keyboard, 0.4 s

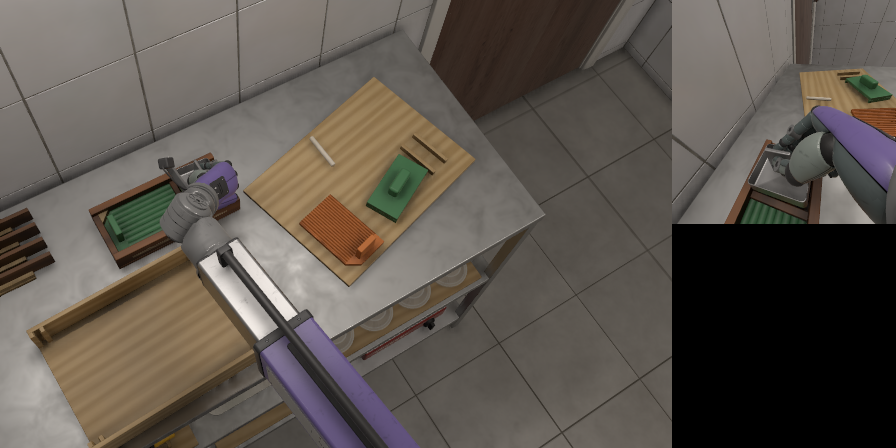R -130 1313 708, -42 76 50, 84 12 53, 2, tips 15 39 122, 23 55 121, 7 55 122, -8 28 64, -17 31 57. Base. Camera 1411, 9 90 42, 100 -9 0

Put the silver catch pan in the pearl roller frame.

> d5 f7 s2 i3 j1 x2
